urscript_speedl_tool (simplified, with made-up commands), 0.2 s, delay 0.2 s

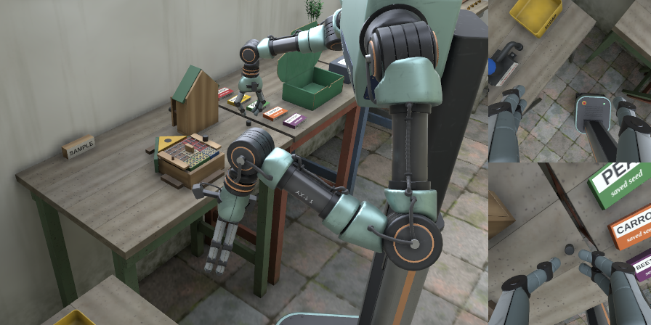R 44 889 1652, 0 100 0, 93 0 36, 27, tips 0 -22 146, 12 21 147, -12 21 147. L -33 721 772, -25 97 1, 6 0 100, 126, tips 0 75 145, 12 -74 147, -12 -74 147. Base. Camera 1801, 2 56 83, 100 -3 0

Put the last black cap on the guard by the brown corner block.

right: speedl(in_tool([0.008, -0.012, 0.075, 0.00, 0.00, 0.00]), a=5)
right: rq_move(201)
right: set_thumb([0.000, 0.000, 0.000])
right: set_index([0.000, 0.000, 0.000])
right: set_middle([0.000, 0.000, 0.000])
left: speedl(in_tool([0.000, 0.000, 0.000, 0.00, 0.00, 0.00]), a=5)
left: rq_move(0)
left: set_thumb([0.000, 0.000, 0.000])
left: set_index([0.000, 0.000, 0.000])
left: set_middle([0.000, 0.000, 0.000])
set_base([0.000, 0.000, 0.00])
